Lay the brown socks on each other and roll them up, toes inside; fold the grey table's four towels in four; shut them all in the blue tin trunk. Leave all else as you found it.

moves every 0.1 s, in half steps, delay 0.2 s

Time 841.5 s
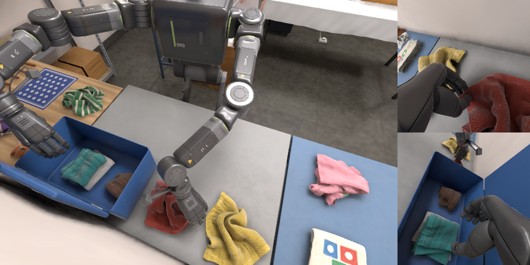C557 R385625328493600506578509439052t515513625i521580625m504580625r488580622l473583609e373579414 L490673282497600503439496579003t518458622i520440625m503441625r488445621l472444609e529609358

L500460513e515478493
L502456514e516474491
L502456514
L502458514
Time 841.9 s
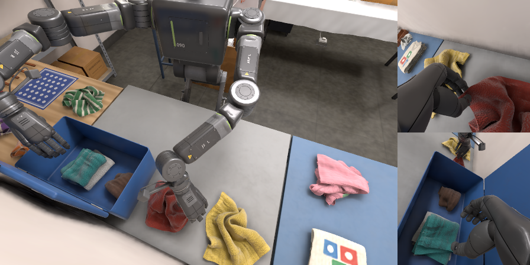C557 R385625328493600506578509439052t515513625i521580625m504580625r488580622l473583609e373579414 L490666283498600503439496579003t518458622i521440625m503441625r488446621l472444609e533606357

L500460513
L499464511
L502474509
L502484506
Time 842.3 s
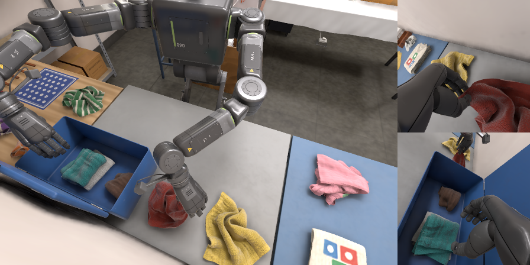C557 R385625328493600506578509439052t515513625i521580625m504580625r488580622l473583609e373579414 L489658286497600503439496579003t518458622i521440625m503441625r488446621l472444609e536602356

hold
hold
hold
R505494503500502500500t500506500i500495500m500495500r500495500l500496500 L501490504
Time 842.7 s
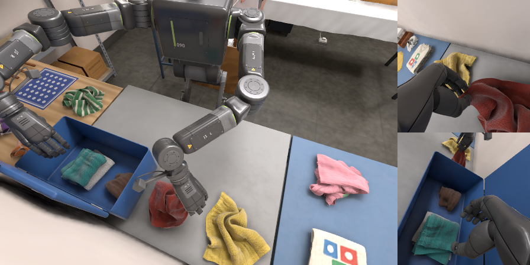C557 R385625328493600506578509439052t515513625i521580625m504580625r488580622l473583609e373579414 L489655287497600503439496579003t518458622i521440625m503441625r488446621l472444609e537600355

R508492503499504498500 L504480507500502500500
R512488505499506498500i500495500m500495500r500495500l500496500 L506464513500506500500
R519486507497508497500t500504500i500495500m500495500r500495500l500496500 L510454518501508502500
R522484507496510498500t500503499i500499500m500499500l500495500 L511442522501510502500
R521484509496510498500t501512498i500495499m500497499 L510438523500510500500
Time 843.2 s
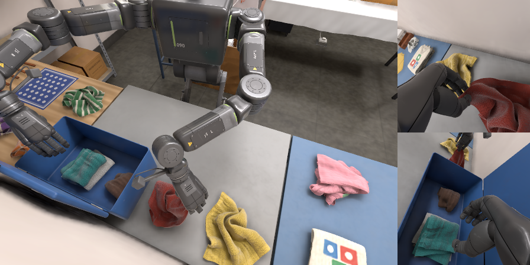C557 R386624328494600505577508437042t515518625i521575625m504575625r488575622l473579609e372579415 L489652288498600503440496580003t518458622i521440625m503441625r488446621l472444609e539599355

R521482509496510495500t500501500i500499500m500499500 L510436523500510500500e527466498
R522482507496512495500t500507499i500495500m500497500 L508438522501510502500
R522482507496512495500t499496501i500500501m500500501 L508436522501510502500
R523482509497510497500 L510436523500510500500
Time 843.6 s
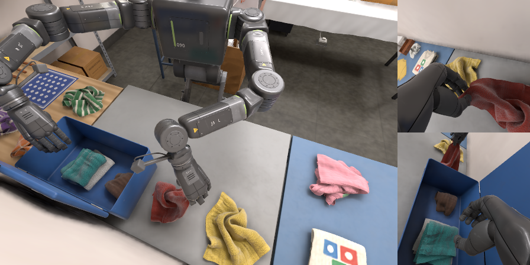C557 R390621330497600503573505431030t516526624i521571625m504572625r488572622l473574609e370578419 L491640292498600504446496584003t518458622i521440625m503441625r488446621l472444609e546594354

R523484509497510497500i500502500 L514436522500510500500
R525484508497510497500 L515436521501510502500
R528486508499512496500 L517436520501510504500
R529488509503510495500 L517436520500512506500e534470505
